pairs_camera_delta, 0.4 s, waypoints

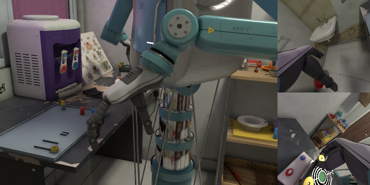R -29 -176 1588, -2 95 31, 100 4 -4, 17, tips 14 31 124, 23 64 125, 6 62 125. L -31 82 533, -2 95 31, 90 -12 41, 96, tips 15 12 123, 21 -106 124, 4 -106 125. Base. Camera 1163, 2 -95 -31

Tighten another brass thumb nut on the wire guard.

R: position x=+0 y=-1 z=+2 rotation rx=-0.8 ry=+38.7 rz=+12.3 grip=-15 thumb thumb_x=+4 thumb_y=+13 thumb_z=-4 index index_x=-1 index_y=-4 index_z=-1 middle middle_x=+0 middle_y=-4 middle_z=-1 | L: position x=+0 y=-1 z=+0 rotation rx=-0.1 ry=+0.0 rz=+0.0 | base forward=+0 left=+0 turn_left=+0.0
